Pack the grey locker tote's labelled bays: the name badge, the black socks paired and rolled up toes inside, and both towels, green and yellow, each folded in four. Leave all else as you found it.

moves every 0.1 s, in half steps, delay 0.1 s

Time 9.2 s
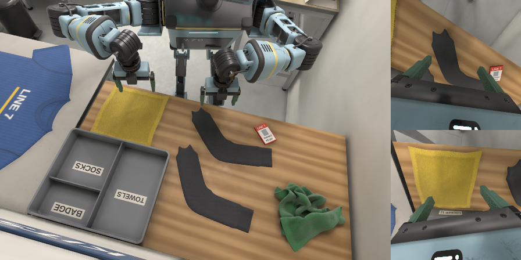C563 R457686387500600500600500505110e395647430 L533693377500600499600500505110e604649405

hold
R500494500e501514492 L500494500e499512496
R500478500e501528482 L500478500e492528491
R500462500e506526477 L500462500e486528490
R500454500e512520476 L500452500498500500500e481520493
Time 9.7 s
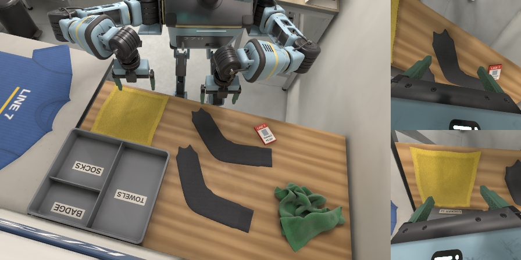C563 R457684387500600500600500505110e395650428 L534691377500600499600500505110e604652404

R500454502e514516475 L500452500e479514495
R500458500e513506482 L500458500e477510498
R500474498e507490493 L500476500502500500500e482510501
Le488512500
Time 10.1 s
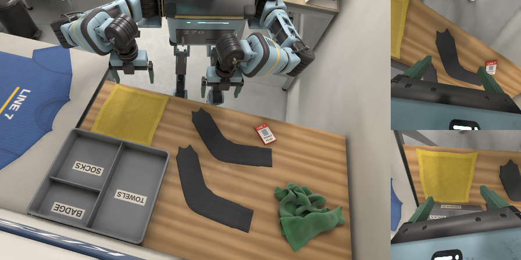C563 R457673387500600500600500505110e397653423 L533679377499600499600501505110e600655403

hold
hold
hold
hold
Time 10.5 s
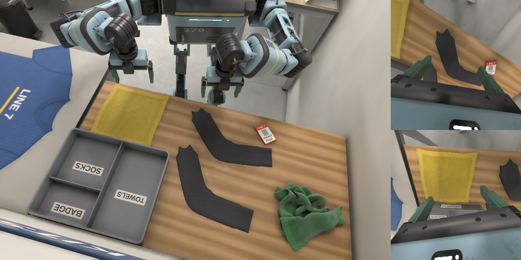C563 R457673387500600500600500505110e398652423 L533679377500600500600500505110e598657403

B501500500
B509501501
L500500498 B522502502
B536503503
B547504505
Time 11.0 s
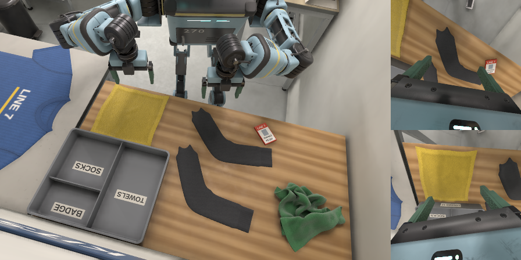C563 R457672385500600499600500505110e398652419 L534679375500600499600500505110e599657399

B556505506
B560506506
B560506506
B556505505
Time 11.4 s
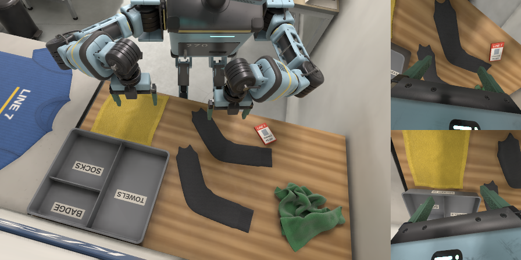C563 R463673359500600500600500507110e403652394 L539679350500600499600500507110e604657377

R500500502 B548504505
B538503504
B525502503
B510501501
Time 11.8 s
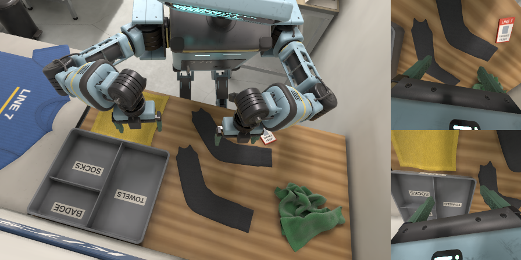C563 R468673336500600500600500508110e407652371 L545680328500600500600500509110e609657357

hold
hold
hold
L501502496
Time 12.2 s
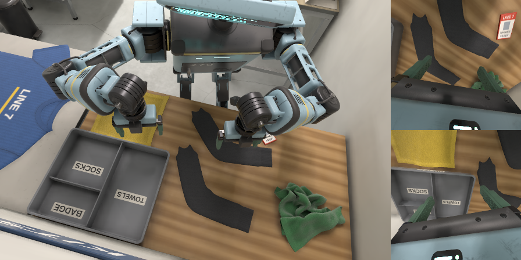C563 R469673334500600500600500509110e408652368 L545679327500600499600500509110e609657355

hold
hold
hold
R521506505502488498500e505494495 L518502485e512488502
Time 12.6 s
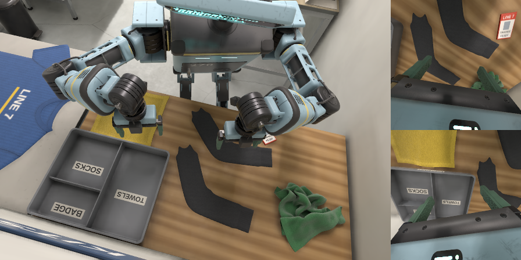C563 R469673334500600500600500509110e408652368 L545679326500600499600500509110e609657355

R548516509503476493500e513486490 L537506466e534474509
R577524514502462489500e521480480 L560508448e547454515
R599528521502450486500e530476475 L576508433e552444520
R607532523501446484500e543490465 L585510426500502500500e542442522
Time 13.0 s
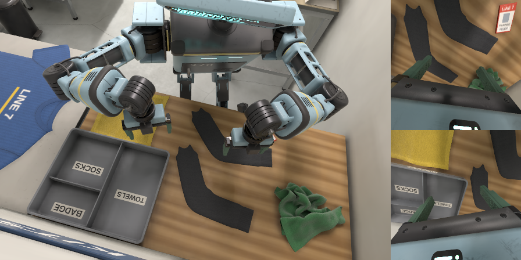C563 R475675335503600502598497521110e411649366 L551680321500600499600500509110e615651356

R609534523501444484500e550510458 L587510421e528464512
R609536523499444482500 L585508422e513488508
R609534523497444480500 L583512424e500502498
R609534523495446481500 L578512431500500500500e493506497
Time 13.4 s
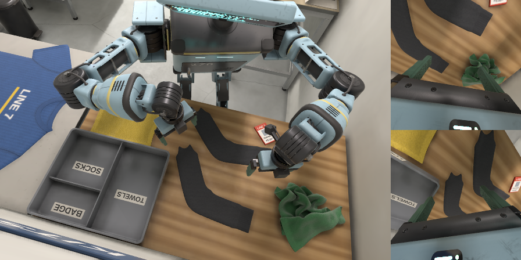C563 R501683341514599506577485562110e422650357 L571682303500600500600500508110e621643359

R609532521493446481500 L565508441
R609536523493446481500 L541506463
R607534523493448479500 L516504483
R607534523490448477500 L503502495
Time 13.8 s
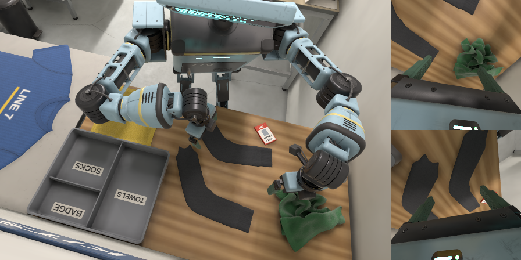C563 R525691346525596511542479588110e437657349 L586684291500600500600500508110e619644358

R607534523488448478500 L500500500
R609534523486448478500
R609534521486448476500
R607534521484450476500
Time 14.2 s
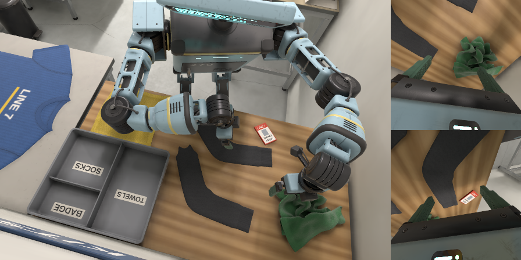C563 R549698351535592515501483599110e454666345 L586684290500600500600500508110e619644358

R602532520484454476500
R584526517485462480500
R558518511490474485500
R529510505495486493500
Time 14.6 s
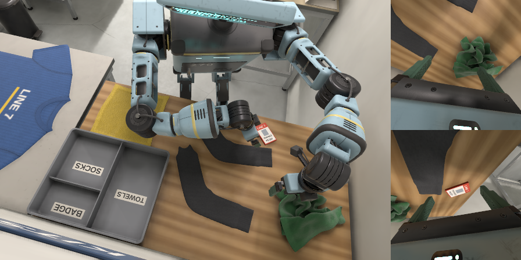C563 R570705356544588519466496594110e470674345 L586684290500600500600500508110e619644358

hold
hold
hold
hold
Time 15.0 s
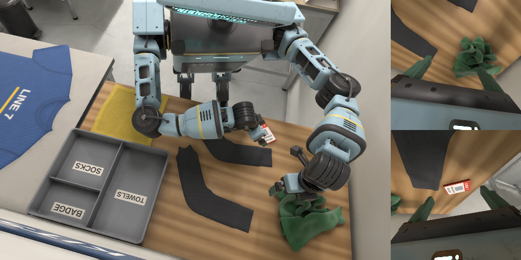C563 R574706356546587520460500592110e473675345 L586684290500600500600500508110e619644358

R513514506500500500500
R529530514500498500500
R546550523500494500500e542518509
R555560528500492500500e551522512
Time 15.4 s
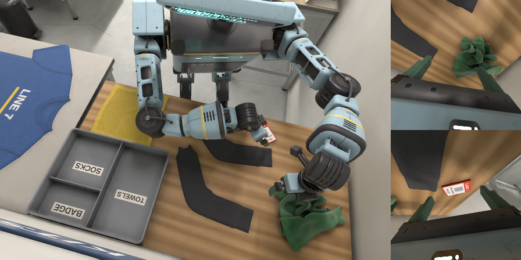C563 R578710358546586521459500591110e476677346 L586684290500600500600500508110e619644358

R546558523
R531548515500498500500
R517530507
R507520505
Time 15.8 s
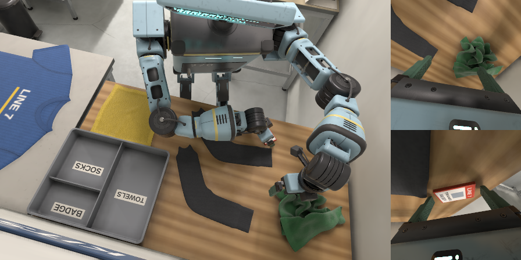C563 R587722363545586523456500590110e485682349 L586684290500600500600500508110e619644358

R503510504
R503510504498500500500
hold
hold
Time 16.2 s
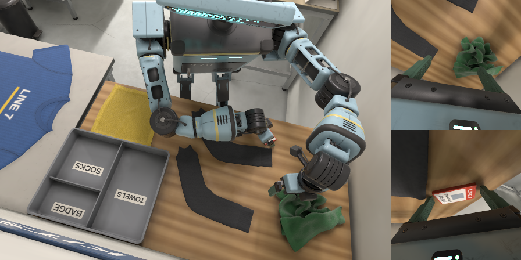C563 R587722363545586523455499589110e486682349 L586684290500600500600500508110e619644358

R502506502498500500478
R502504502
R504500501
R504496499
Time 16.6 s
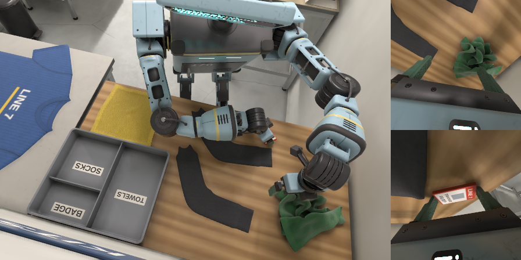C563 R587722363544587523455499589092e486682349 L586684290500600500600500508110e619644358

R502494500
R498488498500502498496
R493468497
R487448494500504502500
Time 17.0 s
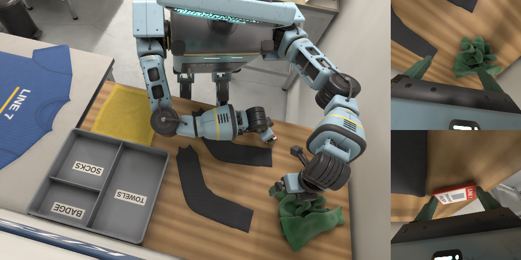C563 R588720363545587522456500590091e486682349 L586684290500600500600500508110e619644358

R459442484499514508500
R427444473500526512500e440456479
R403450463498534512500e420456480
R392456459498538514500e413458486
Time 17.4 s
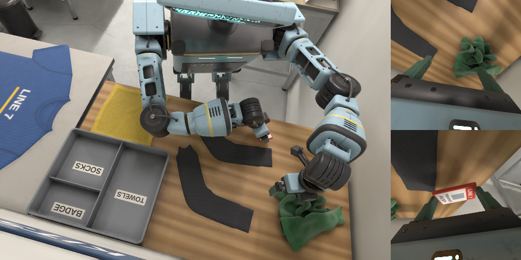C563 R576708359542589515469499595091e479675346 L586684290500600500600500508110e619644358

R390460459498538514500e410462492
R388460459498540512500e409464498
R384468456500542512500e402470506
R379478455502542512500e401478514
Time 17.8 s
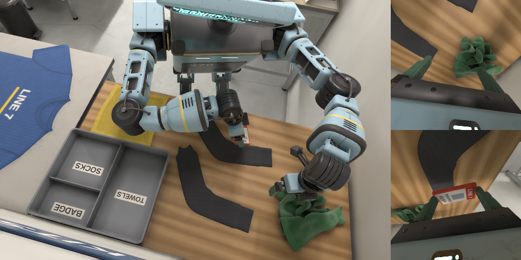C563 R552699350536593502498499600091e460666344 L586685290500600500600500508110e619644358

R373488452504544512500e399484524
R368498450506546511500e394490533
R368502450506546509500e399494539
R369504452503546508500e402496546
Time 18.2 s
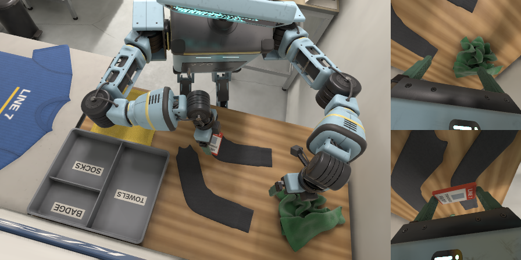C563 R528697340529596494527497596091e437662349 L586684290500600500600500508110e619644358

R368500450503546508500e409492551
R369500452501546508500e416492556
R371502452501548506500e422494559
R370502450501548506500
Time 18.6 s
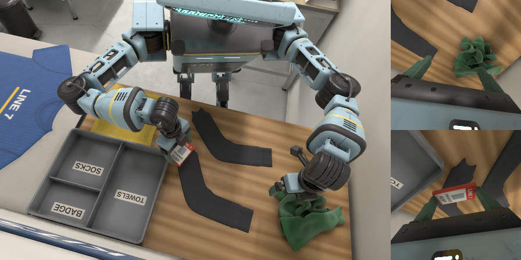C563 R496698329520597487562498578091e417661360 L586684290500600500600500508110e619644358

R368502450499546506500
R368500450497546505500
R369500452496546503500
R369502452496548503500e458492553
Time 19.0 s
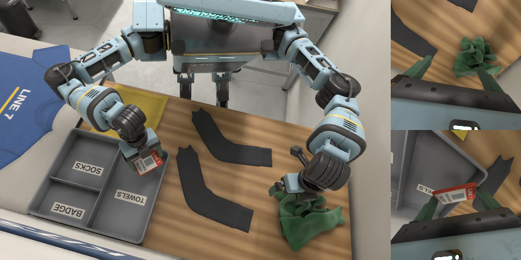C563 R468698318511597481586500552091e403661373 L586684290500600500600500508110e619644358

R369502452494548503500
R371500452492546501500
R370502450492546499500
R371502452492546499500
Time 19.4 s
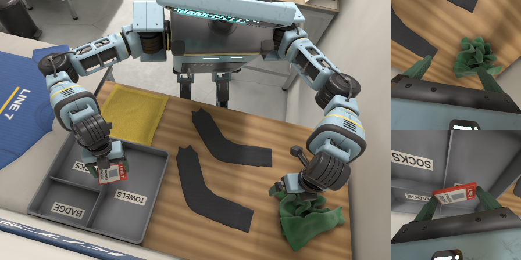C563 R440698307503597474598502519091e396660383 L586684290500600500600500508110e619644358

R369502452490546500500
R373500454490544500500e494494511
R397500462490536500500
R427500471492526499500
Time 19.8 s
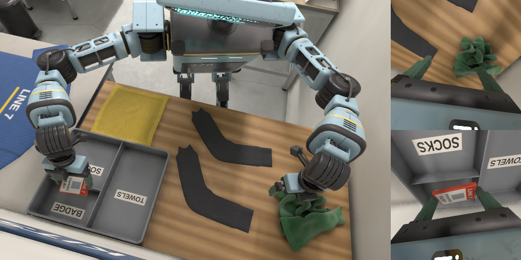C563 R412699297494595469599501485091e394660387 L586684290500600500600500508110e619644358

R463500484496514499500
hold
hold
hold
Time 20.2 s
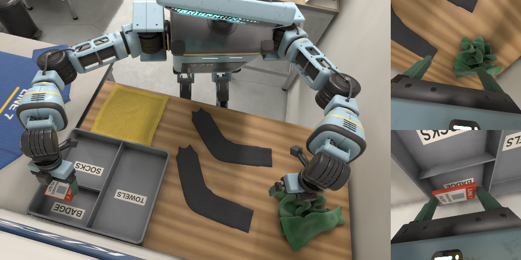C563 R405699294492594467597500476091e394660387 L586684290500600500600500508110e619644358

hold
hold
R499528492
R495558485
R495582479
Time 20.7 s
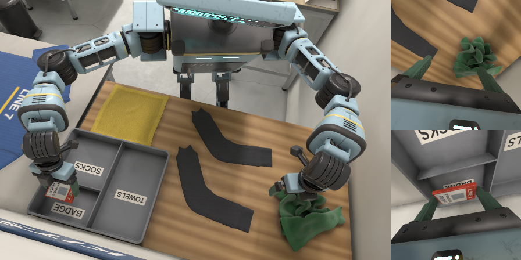C563 R405703293492594467597500476091e394660387 L586684290500600500600500508110e619644358

R495588479
R496572486
R499544494
R500518500
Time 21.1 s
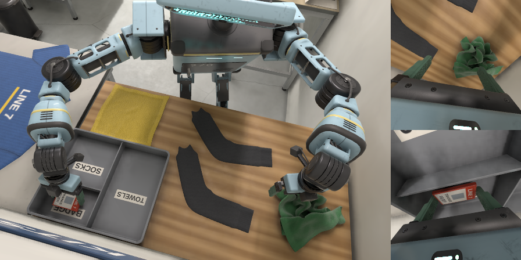C563 R404718289492594467597499476091e396666384 L586684290500600500600500508110e619644358

hold
hold
hold
R500498500500500502515 L480514489496510503480
R500494500 L458528476490520504500
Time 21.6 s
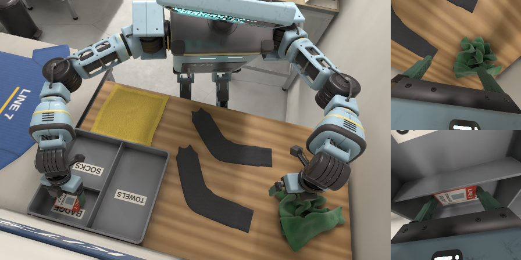C563 R404720289492594467597499476091e396667384 L586684290500600500600500508110e619644358

R503476504500500500500 L431544464483530505500
R504452512e492480511 L416554455477536506500
R509424521500498500500e488470516 L407558452474540504500
R521410527502492502500 L413556453476538502500
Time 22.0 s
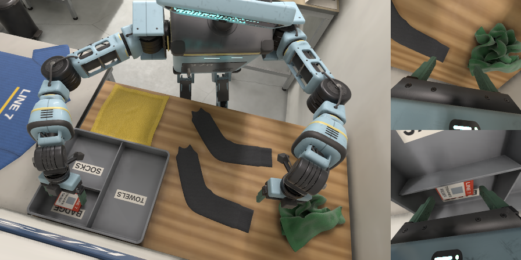C563 R404715290492594467597500476106e395664385 L573693283496599489599503487090e612649356

R550432535507476507500 L435544464482530501500
R581466540512460510500 L460526476486518500500
R604490542514448514500 L482510489492508501500
R612500543514442514500 L495504497
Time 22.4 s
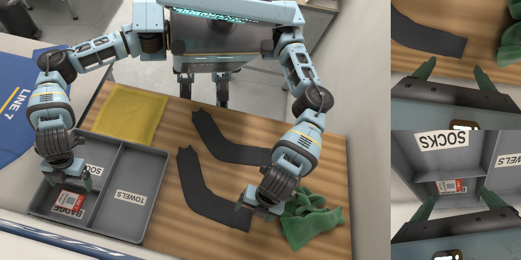C563 R415701298493595469600505493106e394660387 L558702275491597477594500465090e603655354

R614504542516440514500e514496475
R616506544516438512500
R616504544516438512500
R614506544516440510500
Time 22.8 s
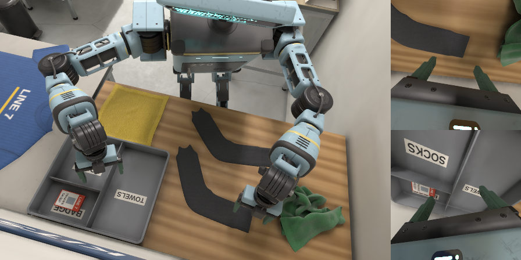C563 R439701307495597477591514538106e397660382 L558703275491597476593500464090e603655354

R614504544513440508500
R614506544513438506500e542498449
R614504544513438506500e550496445 Le500492498
R614504544513438506500e560498442
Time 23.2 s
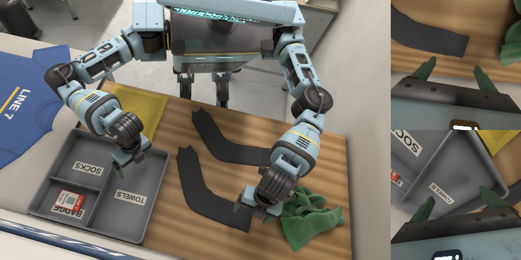C563 R464702317497599485563514576106e405661371 L558703275491597476593500464090e603656354

R614504544513438504500e564500443
R614506544512438502500e570502444
R614504542512440500500 L500500500
R610502543512442498500
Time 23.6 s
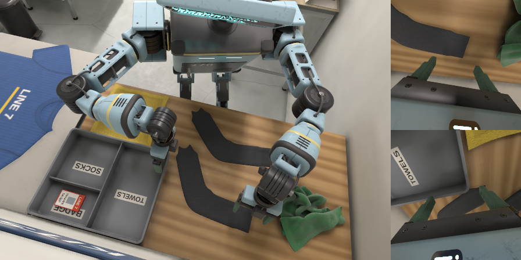C563 R489703327498600493521507598106e418660359 L558703275491597476593500464090e603654354

R591504536510452498500
R563502524506464499500
R532502513504480499500
hold
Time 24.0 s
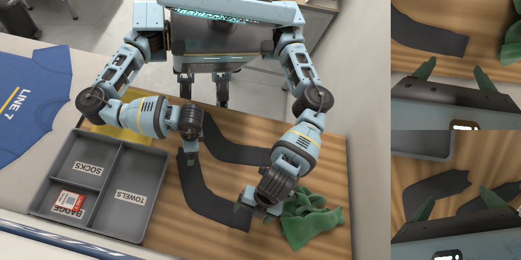C563 R508703335499600499484500599106e433662350 L558703275491597476593500464090e603654354

R500500500
hold
R500502498500500500460 L500504500500500500460
R494516499500500500460 L502518502504498499460
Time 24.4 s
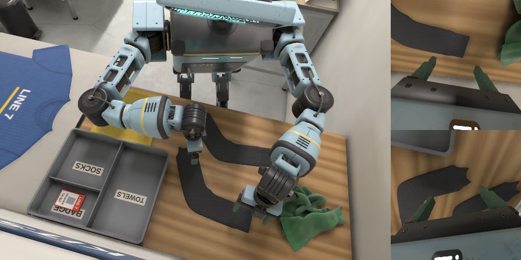C563 R509704335500600500482500598106e435662350 L558703275491597476593500464090e603654354

R488536500500498500460 L504536501508498497460
R482558501500496500460 L506558501514496496465
R480572499500494500460e478530514 L507576503515494494500
R484570501500496500472e480528513 L504574501512496496500
